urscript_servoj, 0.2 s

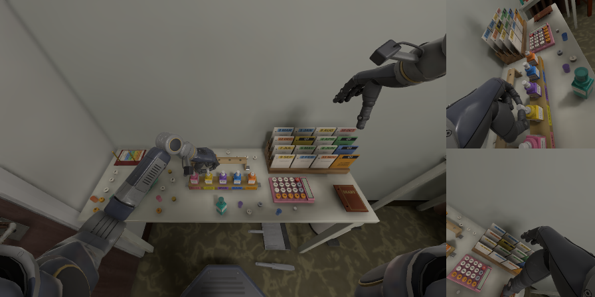R joints 68 92 -50 96 80 -96 24, 484 -342 434, 0 0 -100, 100 0 0, 96, tips 15 -12 123, 21 106 124, 4 106 125, -13 107 122, -28 104 102. L joints 32 41 -59 86 56 -76 -34, 504 64 113, 0 1 -100, -42 91 1, 2, tips 18 -34 106, 19 -57 109, 6 -44 68, -9 -40 60, -21 -40 54. Torso joints 634. Base. Head 0 48. Camera 112 -1 694, 67 0 -74, 0 -100 0
servoj([1.1889, 1.6115, -0.8722, 1.6674, 1.3888, -1.6793, 0.4134]) # right
rq_move(0) # right
set_thumb([0.015, -0.012, 0.123]) # right
set_index([0.021, 0.106, 0.124]) # right
set_middle([0.004, 0.106, 0.125]) # right
set_ring([-0.013, 0.107, 0.122]) # right
set_little([-0.028, 0.104, 0.102]) # right
servoj([0.5659, 0.7175, -1.0308, 1.4988, 0.9808, -1.3247, -0.5986]) # left
rq_move(250) # left
set_thumb([0.018, -0.034, 0.106]) # left
set_index([0.019, -0.057, 0.109]) # left
set_middle([0.006, -0.044, 0.068]) # left
set_ring([-0.009, -0.040, 0.060]) # left
set_little([-0.021, -0.040, 0.054]) # left
set_torso([0.634])
set_base([0.000, 0.000, 0.0000])
set_head([0.0008, 0.8371])

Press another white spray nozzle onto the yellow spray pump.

servoj([0.4893, 0.8327, -1.0061, 1.3057, 1.2369, -1.4284, -1.0074]) # left
rq_move(255) # left
set_thumb([0.017, -0.035, 0.105]) # left
set_index([0.019, -0.052, 0.106]) # left
set_middle([0.006, -0.044, 0.065]) # left
set_ring([-0.010, -0.041, 0.059]) # left
set_little([-0.021, -0.041, 0.053]) # left
set_base([0.000, 0.000, -0.0001])
set_head([-0.0010, 0.8373])
